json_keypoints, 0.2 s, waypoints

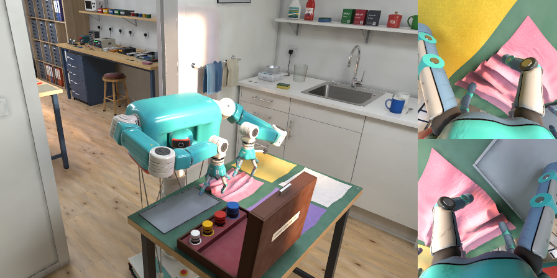R 324 31 31, -1 0 -100, -98 -20 1, 68, tips 0 -40 123, 96 0 109, 0 42 124, -94 0 110. L 283 244 36, -1 0 -100, 98 20 -1, 67, tips 0 40 123, 96 0 109, 0 -40 123, -93 0 112. Base. Camera 1352 -756 847, -74 53 -41, 58 82 2
{"right": {"points": [324.8, 31.5, 151.0, 366.6, 39.8, 30.5, 280.4, 22.6, 31.5], "thumb": [0.0, -39.7, 123.4], "index": [96.0, 0.0, 108.7], "middle": [0.0, 41.6, 123.7], "ring": [-94.4, 0.0, 110.2]}, "left": {"points": [283.9, 244.3, 156.3, 325.4, 252.2, 35.9, 240.2, 235.2, 36.7], "thumb": [0.0, 40.3, 123.3], "index": [96.1, 0.0, 108.6], "middle": [0.0, -40.0, 122.9], "ring": [-92.5, 0.0, 111.8]}, "base": [0.0, 0.0, 0.000]}

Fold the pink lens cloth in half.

{"right": {"points": [321.5, 30.9, 151.9, 358.8, 38.4, 31.5, 281.7, 22.9, 32.4], "thumb": [0.0, -34.7, 123.4], "index": [96.6, 0.0, 108.8], "middle": [0.0, 36.4, 123.7], "ring": [-95.9, 0.0, 108.9]}, "left": {"points": [283.2, 243.6, 156.8, 320.4, 251.0, 36.4, 244.1, 235.8, 37.1], "thumb": [0.0, 35.7, 123.3], "index": [96.3, 0.0, 109.1], "middle": [0.0, -34.5, 122.9], "ring": [-96.0, 0.0, 108.3]}, "base": [0.1, 0.0, 0.000]}
